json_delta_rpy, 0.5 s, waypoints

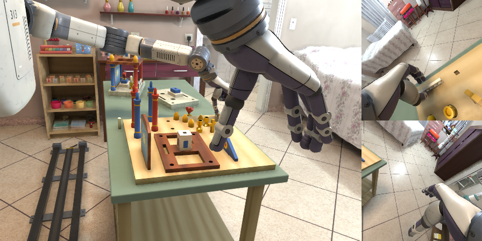R 484 -419 287, 0 0 -100, 100 0 0, 96, tips 15 -12 123, 21 106 124, 4 106 125, -13 107 122, -28 104 102. L 738 255 65, 0 1 -100, -100 1 0, 28, tips 15 -26 124, 23 -68 125, 6 -69 125, -10 -40 66, -22 -39 60. Base. Camera 294 -704 439, 26 89 -38, 96 -26 5

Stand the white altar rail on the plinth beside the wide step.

{"right": {"position": {"x": -0.2, "y": -0.1, "z": 0.1}}, "left": {"position": {"x": 0.2, "y": 0.1, "z": -9.9}, "rotation": {"roll": -0.5, "pitch": -0.3, "yaw": 0.4}, "grip": 0.21, "thumb": {"thumb_x": 0.1, "thumb_y": -5.6, "thumb_z": 0.0}, "index": {"index_x": 0.0, "index_y": 5.4, "index_z": 0.0}, "middle": {"middle_x": 0.0, "middle_y": 5.8, "middle_z": 0.0}, "ring": {"ring_x": 0.1, "ring_y": 0.3, "ring_z": 0.2}, "little": {"little_x": 0.4, "little_y": 0.1, "little_z": -0.1}}, "base": {"forward": 0.0, "left": 0.1, "turn_left": 0.0}}
